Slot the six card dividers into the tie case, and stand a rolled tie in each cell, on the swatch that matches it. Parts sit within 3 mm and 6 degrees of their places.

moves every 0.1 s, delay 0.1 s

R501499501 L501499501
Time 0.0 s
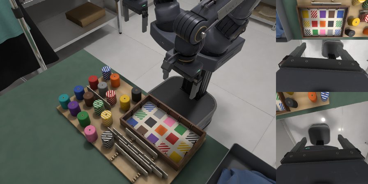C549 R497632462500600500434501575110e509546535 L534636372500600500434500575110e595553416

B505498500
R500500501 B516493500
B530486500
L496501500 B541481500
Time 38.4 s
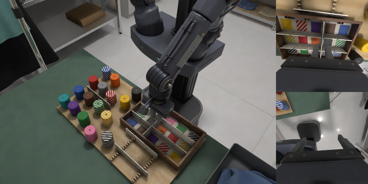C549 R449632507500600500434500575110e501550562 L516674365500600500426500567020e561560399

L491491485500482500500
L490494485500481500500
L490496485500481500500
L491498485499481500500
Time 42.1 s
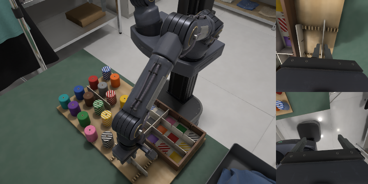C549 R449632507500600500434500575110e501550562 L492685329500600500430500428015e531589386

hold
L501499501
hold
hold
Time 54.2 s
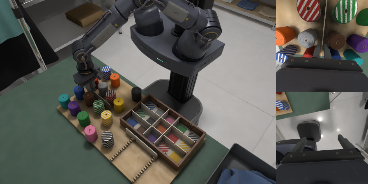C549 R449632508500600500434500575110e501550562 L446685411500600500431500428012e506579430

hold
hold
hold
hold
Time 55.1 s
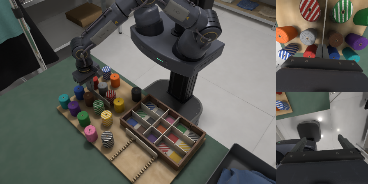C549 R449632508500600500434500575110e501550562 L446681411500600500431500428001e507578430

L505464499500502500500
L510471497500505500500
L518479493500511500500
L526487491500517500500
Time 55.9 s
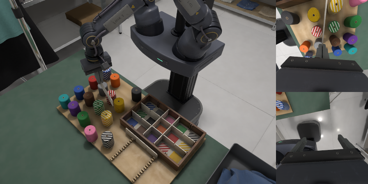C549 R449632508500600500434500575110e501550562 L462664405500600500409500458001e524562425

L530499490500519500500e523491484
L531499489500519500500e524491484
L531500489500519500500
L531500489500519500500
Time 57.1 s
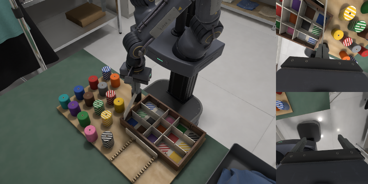C549 R449632507500600500434500575110e501550561 L501664390500600500409500542001e555553412

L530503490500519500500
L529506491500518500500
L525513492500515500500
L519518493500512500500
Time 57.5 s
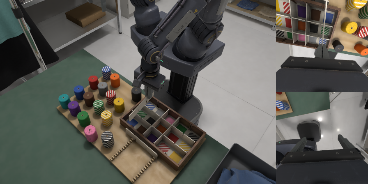C549 R449632507500600500434500575110e501550561 L512667385500600500424500564001e562553409

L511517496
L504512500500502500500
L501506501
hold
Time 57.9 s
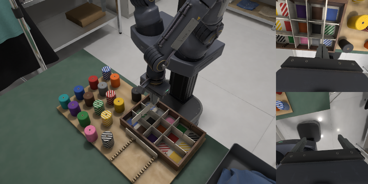C549 R449632507500600500434500575110e501550561 L515673384500600500428500569001e560554406

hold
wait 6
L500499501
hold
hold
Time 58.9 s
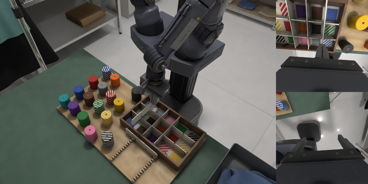C549 R449632507500600500434500575110e501550561 L515673384500600500427500569001e560554407

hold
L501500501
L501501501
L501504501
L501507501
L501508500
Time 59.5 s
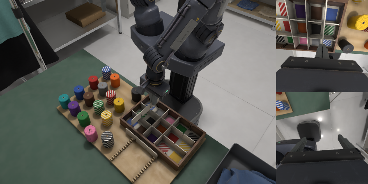C549 R449632507500600500434500575110e501550561 L515675384500600500428500569001e559555406

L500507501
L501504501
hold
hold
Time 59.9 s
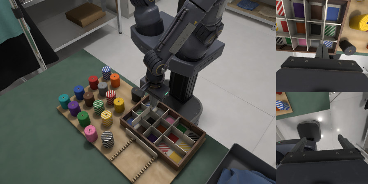C549 R449632507500600500434500575110e501550561 L515677384500600500428500569001e558556405

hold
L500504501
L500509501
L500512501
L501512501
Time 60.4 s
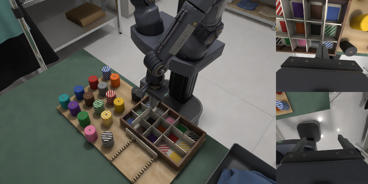C549 R449632507500600500434500575110e501550561 L515679384500600500428500569001e556557404

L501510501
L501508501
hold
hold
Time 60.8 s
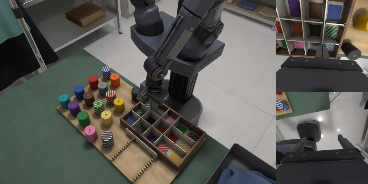C549 R449632507500600500434500575110e501550561 L515684384500600500428500569001e553559402

hold
L500500501500500500519
hold
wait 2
L501500500
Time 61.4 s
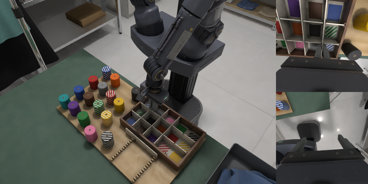C549 R449632507500600500434500575110e501550561 L515684385500600500428500569019e553559402

hold
hold
hold
L501492501
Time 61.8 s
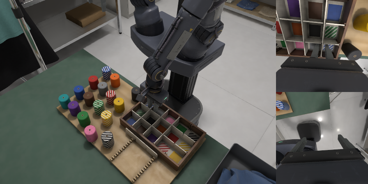C549 R449632507500600500434500575110e501550561 L515684384500600500428500569020e553559402

L501484501
L500477500
L500473498500498500500
L498477493500492500500
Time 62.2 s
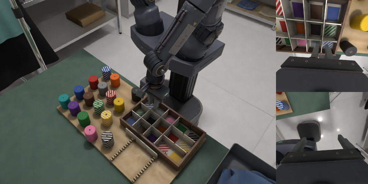C549 R449632507500600500434500575110e501550561 L515675384500600500427500568020e559555406

L496485488500486500490
L495491484500482500500
L495495484500481500500
L495497484500481500500
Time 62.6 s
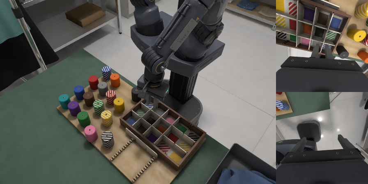C549 R449632507500600500434500575110e501550561 L512671378500600500412500548014e558555406

L495497484500481500500
L495498483500482500500
L495499484500482500500
L495499484499481500500
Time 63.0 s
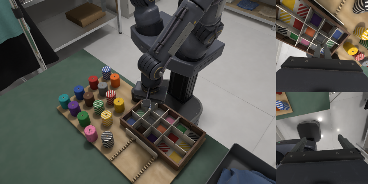C549 R449632507500600500434500575110e501550561 L510670371500600501402500522010e554557405

L495499484499481500500
L495499484500481500500
L495499483500481500500
L495500484500481501500
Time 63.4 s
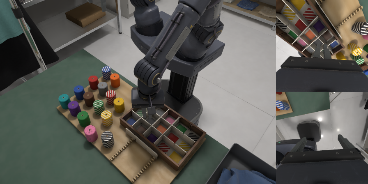C549 R449632507500600500434500575110e501550562 L507670363501600500400501493010e550559403

L495500484500482501500
L495500484500482500500
L495500483499481500500
L495502484499481500500
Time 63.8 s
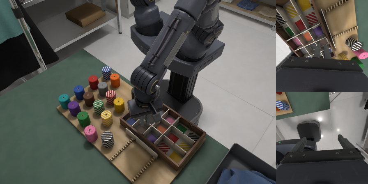C549 R449632507500600500434500575110e501550562 L504670356500600500406500465010e546562401

L495503484500481500500
L495504484500481500500
L495506484500482500500
L495510485500483500500
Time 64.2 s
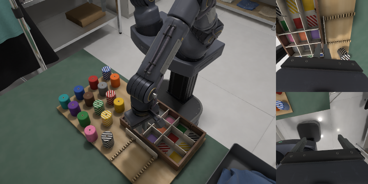C549 R449632507500600500434500575110e501550562 L502672349500600500420500440010e540567399

L496514487500485500500
L498513492499490500500
L500511496499495501500
L500505499
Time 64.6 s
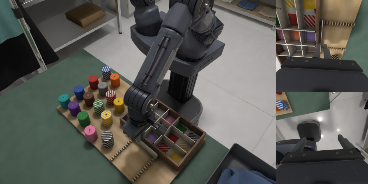C549 R449632507500600500434500575110e501550562 L500678345500600500430500428010e536572396

hold
L500499501
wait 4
L501504500
L501508501500501500500
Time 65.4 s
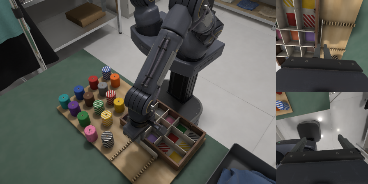C549 R449632507500600500434500575110e501550562 L500678345500600500430500428010e536572396

L502507502
L503503503
L504501504
L505500504
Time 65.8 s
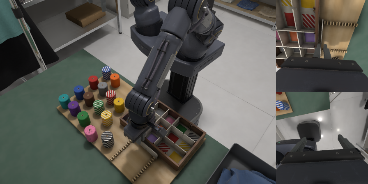C549 R449632507500600500434500575110e501550562 L501681345500600500430500429010e536573395

hold
L503501503
L502504501
L501507500
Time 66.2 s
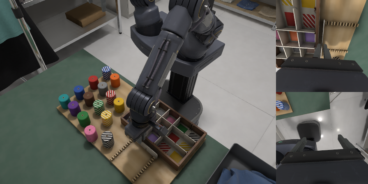C549 R449632507500600500434500575110e501550562 L501681346499600499430499429010e536572395

L501510501
L501510501
L501506501
hold
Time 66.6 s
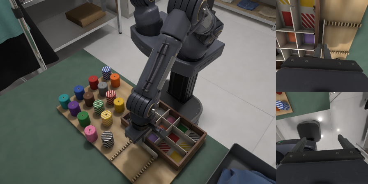C549 R449632507500600500434500575110e501550562 L501685346500600500430500429010e535575394

hold
L501500501500500500490
hold
hold
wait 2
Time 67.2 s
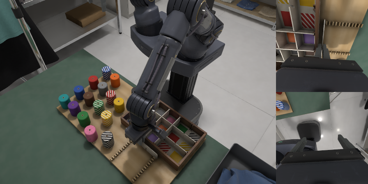C549 R449632507500600500434500575110e501550562 L501685346500600500430500429002e535575394

hold
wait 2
L501493500
L501484500
L500472500
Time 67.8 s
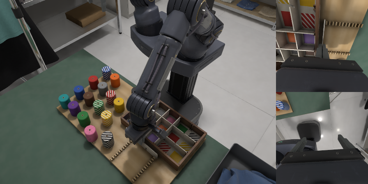C549 R449632507500600500434500575110e501550562 L501683346500600500430500429001e536573395

L501464500
L503464501500503500500
L506471501500507500500
L510481501500512500500
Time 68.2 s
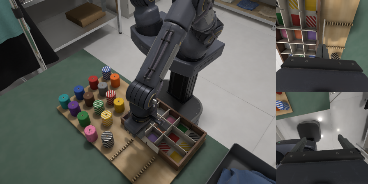C549 R449632507500600500434500575110e501550562 L502669346500600500428500431001e541566399

L514489501500516500500
L516494501500518500500
L516496502500519500500
L515497502500519500500
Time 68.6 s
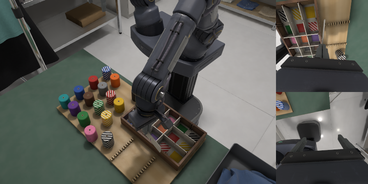C549 R449632507500600500434500575110e501550562 L508665346500600500413500450001e547563399

L516498502500519499500
L517498501500518500500
L516498501501518500500
L516498501500518500500
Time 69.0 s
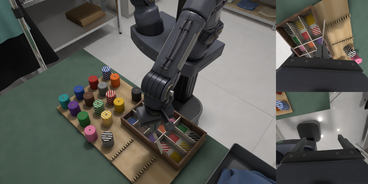C549 R449632507500600500434500575110e501550562 L515664346500600500403500476001e553561399

L516499502500519500500
L516499502500519500500
L516500501500518500500
L516500501500518500500
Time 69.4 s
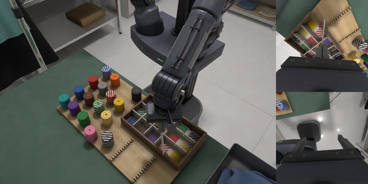C549 R449632507500600500434500575110e501550561 L521664347500600500400500505001e559560399

L516500502500518500500
L516500502500519500500
L516500501500519500500
L515502502500518500500
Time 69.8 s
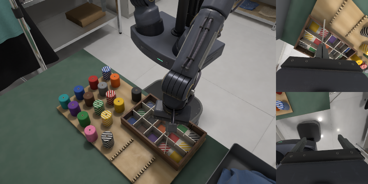C549 R449632507500600500434500575110e501550561 L528665347500600500405500533001e564559399

L516502502500518500500
L516503502500519500500
L516506501500518500500
L514511501500516500500
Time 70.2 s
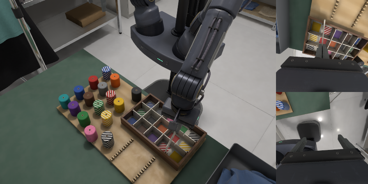C549 R449632507500600500434500575110e501550561 L535666347500600500418500557001e569559398

L511515501500514500500
L507515501500508500500
L503511501
L501506502
